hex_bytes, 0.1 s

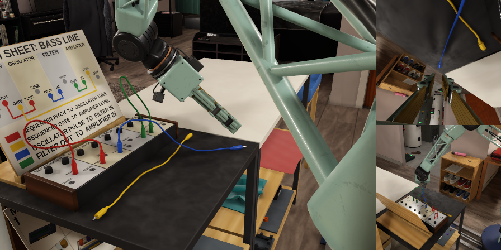R 105 389 918, 68 71 16, -23 0 97, 25. Camera 1298, -1 40 92, 100 2 0

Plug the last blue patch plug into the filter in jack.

84780586F7ED7C77ECDBE
